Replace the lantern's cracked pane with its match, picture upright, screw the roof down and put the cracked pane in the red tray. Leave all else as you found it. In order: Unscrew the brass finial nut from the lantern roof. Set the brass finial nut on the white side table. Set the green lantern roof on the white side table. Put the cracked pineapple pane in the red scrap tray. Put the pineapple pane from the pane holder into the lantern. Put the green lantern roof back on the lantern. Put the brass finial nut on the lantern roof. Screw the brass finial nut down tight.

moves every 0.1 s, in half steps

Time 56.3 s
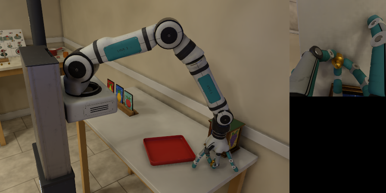C525 R583680465500600500510500600021t500482646i589471645m511515646r489515646l406469643e520537469

Rm500501500r500501500
Rm500501499r500501499
Rt500500499m501501499r500501499
Rt500498500i502499499m501501500r499501500
Rt500494500i506498497m503504500r497504500l496499497
Rt500493500i513496493m504505500r496505500l490497493
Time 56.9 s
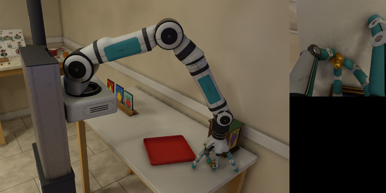C525 R583681465500600500510500600027t500478646i591470644m512517646r487518646l404469643e520538469

Rt500495500i513496492r497504501l487496490
Ri513496491l488496490
R498494501i511496491l492497493
R498484501i508497493l495498495
R498464499500502500500t500496500i505498495m502504500r498503500l497499497
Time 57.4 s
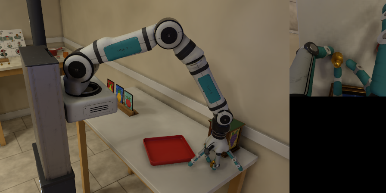C525 R583679465500600500510500600037t500473646i610464632m516521646r484522647l389464631e520537469

R498442499
R499422502500504500500r498503500
R498410506500506500500i501500499
R502402509500508500500i501500500
R505398512500510500500
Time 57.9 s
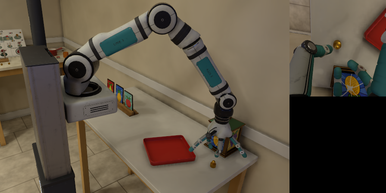C525 R584659466501600500514500599045t500469646i613463629m518525646r482525647l388463629e513523470

R510400517499510502500
R512404524499510502500
R518408532500510500500
R524414540500510500500
R529424552500508500500
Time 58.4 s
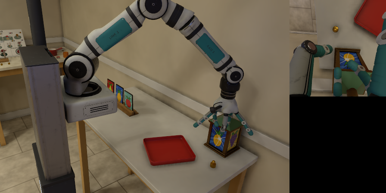C525 R588635473500600499524501597045t500469646i613463629m518525646r482525647l388463629e505513474

R533436559500508500500
R539452567502510501500
R543468575502510501500
R544484577500508500500
R543496575500508500500
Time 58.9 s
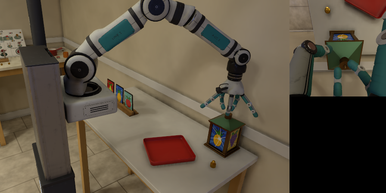C525 R598624489500600499531501595045t500469646i613463629m518525646r482525647l388463629e508516482

R534504562500508500500
R523504542
R512502522501502498500
hold
hold
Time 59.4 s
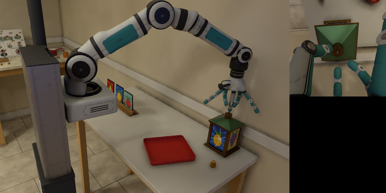C525 R605625502500600499535501593045t500469646i613463629m518525646r482525647l388463629e512523486

hold
R498510499
R500522500502500499500
R500538500
R499544498
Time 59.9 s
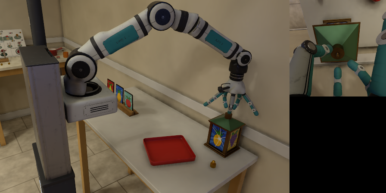C525 R605629502500600500535500594045t500469646i613463629m518525646r482525647l388463629e513525486

R499538498
R498524499t500501500m500499500r501499500
R496512499t500505500m498496500r503496500
R496504499t500508500m496494500
R498500499t500504500m498497500r503496500
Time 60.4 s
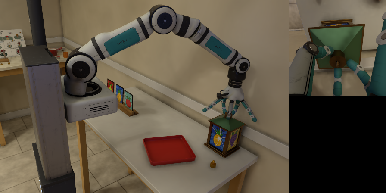C525 R605636502500600500535500594038t500474646i613463629m516522646r484522647l388463629e514527486

Rt500505500m498497500r503496500
Rm498497500r503496500
Rt500499500m498497500
Rt500505497i499500501m498497498r503496497l501500501
Rt500511494i496501504m495493496r506492495l503501503
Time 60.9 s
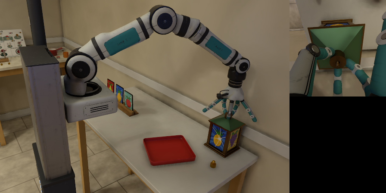C525 R605636502500600500535500594031t500476646i613464629m514519646r486519647l388463629e515527487

Rt500515492i493502506m493491494r508490493l506502505
Rt500515492i493502506m493491494r508489493l506502505
R498494499i494502505m492490494l506502505
R498486499t500512494i494502505m494492495r506491495l506502505
R498474499t500510496i494502505m495494497r505493496l506502504
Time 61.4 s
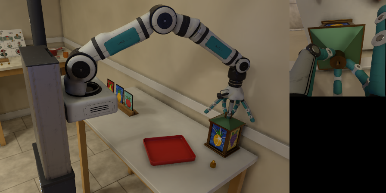C525 R605635502500600500535500594028t500478645i604466637m514518646r487518646l396466636e514527486

R498458499i496501503l506502504
R496442499t500511495m495493496r506492496l506502504
R496430499t500512494m493491495r507491495l507502504
R493426502t500514493m493490494r508489494l507502504
R482426512t500514492m492490493r508489493l506502503
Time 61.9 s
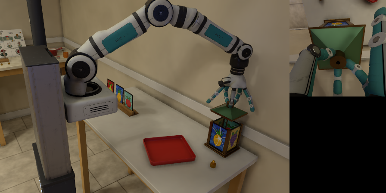C525 R604619502501600500535500593029t500478646i600467640m514519646r487518646l407469643e510521486

R468432524l505502503
R451456540m493490494
R435486552
R427514560
R426532562
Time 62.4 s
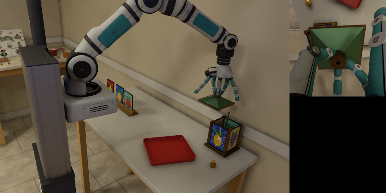C525 R589615515501600500535500594028t500479646i600467640m514518645r487518646l411471645e500510490

R427546560
R429554559
R432558557502498501500
R432562555
R433566554
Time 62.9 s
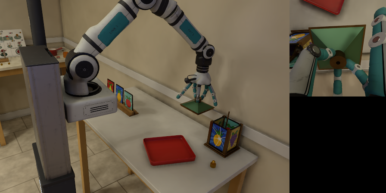C525 R573629529501600500535500594028t500479646i600467640m514518645r487518646l411471645e495507497

R435568552
R440570549
R441572548
R444576544
R449578541
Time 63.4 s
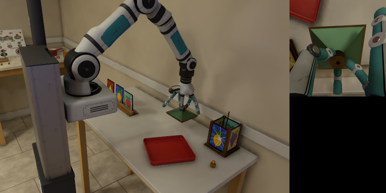C525 R555651544500600500535500594028t500479646i600467640m514518645r487518646l411471645e496512507

R459580534
R468580524
R480568513
R491552504
R498532499
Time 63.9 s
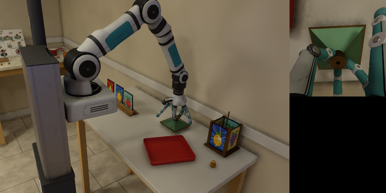C525 R550670549500600500535500594028t500479646i600467640m514518645r487518646l411471645e500523515

R499518498t500510495m494493496r506492495
R499506498t500504499m498497499r502497499
R499502498t500499500m501500500r500501500
hold
Rt500500499m500501499r500500499
Rt500500499m500501499r499501499
Rt500497500m501503500r498502500
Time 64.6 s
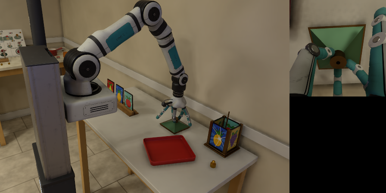C525 R550672549500600501535499594033t500476646i600467640m515520646r486520646l411471645e501525516

Rt500493500i504499497m504505500r496505500l492497496
Ri508497493m503504501l487496492
R499498496l487496492
Rt500499501i506498495l488496491
R501498496r500501501l488496491
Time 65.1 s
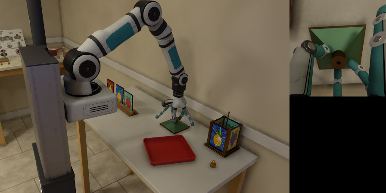C525 R550671549500600501535499594045t500470646i603466637m518525646r482524646l397466637e501525516

Ri505499496
Ri510497491l495498495
Ri509497492l498499498
R499492498t500499500i507498494
R499482498l499500499
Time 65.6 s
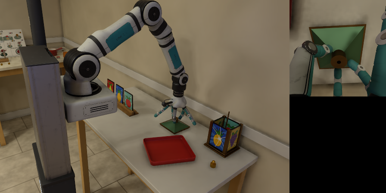C525 R550671549500600501535499594045t500469647i612463630m518525646r482525647l387463629e501525516

R501466490500502500500i501500499
R502448480500506500500
R507434462500510500500
R510432443500514500500
R520434429500518500500t500504500m498498500r502496500
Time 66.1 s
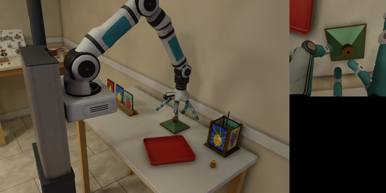C525 R551658541501600500541499591046t500469647i613463629m518525646r482525647l388464629e497515509

R526438422500520500500t500508500m496495500r504494500
R533442422500520500500t500510500m494492500r506491500
R538446424500520500500t500506499m497496500r504495499
R545450423499520502500t500505500m497496500r503496500
R551452425499520502500t500503499m499498499r502498499
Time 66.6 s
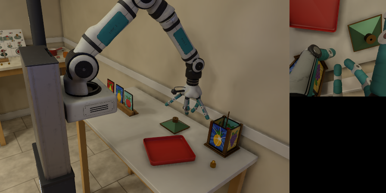C525 R561643522500600501557499582027t500479647i613463629m513518647r488517647l387463629e495507496

R559456425500520500500t500507497i497501503m496495497r504494497l503501503
R565458427498520499500t500501500i499500500m499498500r501499500l499500500
R570460429498520499500t500502499i499500501m499498499r502498499l500500501
R575466434500520500500t500497501i501500499m501502501r499502501l499500499
R577472441500520500500t500498501i503499497m500500501
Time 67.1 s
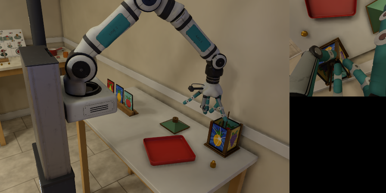C525 R581632502500600501573499569020t500482646i611464631m511515646r490514646l389464631e499508486

R581478448500520500500l499499498
R572484460498516499500l498499498
R551490473499512498500
R529492487
R509494496501502498500l496499497
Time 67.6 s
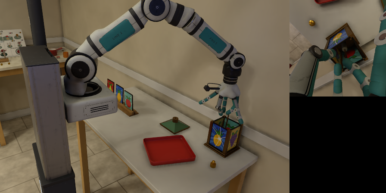C525 R596629494500600500580499560022t500481646i611464631m511515647r489515646l389464631e507516483

hold
R498498499l498500498
R498498499500500500500l499500499
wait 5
R496498501
hold
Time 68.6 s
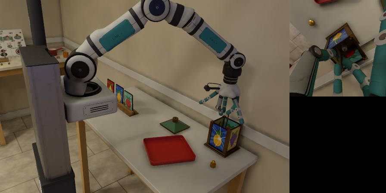C525 R595629494500600501580499560022t500481646i611464631m511515647r489515646l387464629e507516483

hold
hold
R498512499
R500530500
R500554500
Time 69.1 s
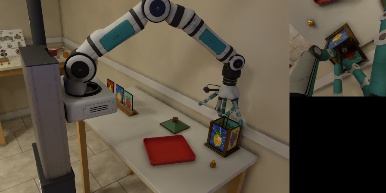C525 R595631495500600501580499560022t500481646i611464631m511515647r489515646l387464629e508517483

R499570498498502499500
R497572497
R498560499500500500500
R498542499
R498526499t500501500m499499500r500499500
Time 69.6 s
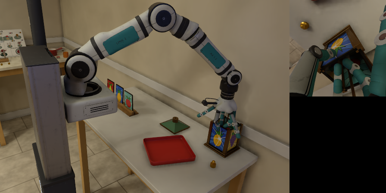C525 R596648495500600500580500560022t500481646i611464631m511515647r489515646l387464629e514525484

R496512499t500505500m497496500r502496500
R496504499
R498500499t500505500m497496500r503496500
Rt500505500m497496500r503496500
Rt500505500m497496500r503496500
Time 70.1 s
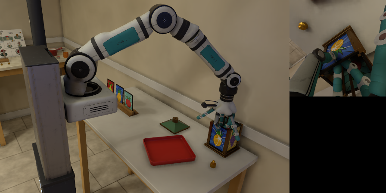C525 R596650494500600500580500560010t500487647i611464631m508511647r492511647l387464629e514526484

Rt500505500m497495500r503496500
Rt500500499m496495501r504496500
Rt500499499m495494501r505495501
Rt500506497i501500499m496495496r504496498l501500501
Rt500515493i499500501m492490490r508491492l505501504
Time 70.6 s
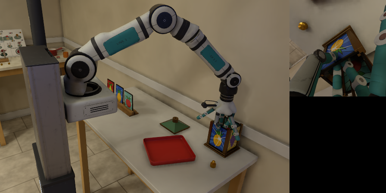C525 R596650495500600500580500560004t500488647i611464631m506506650r493507649l387464629e514526484

Rt500521488i496501503m488485485r512486486l506502505
Rt500522486i494502505m486483484r513484485l506502505
Rt500520486i494502505l506502505
Ri494502505r512484486l506502505
R498494499i494502505l506502504
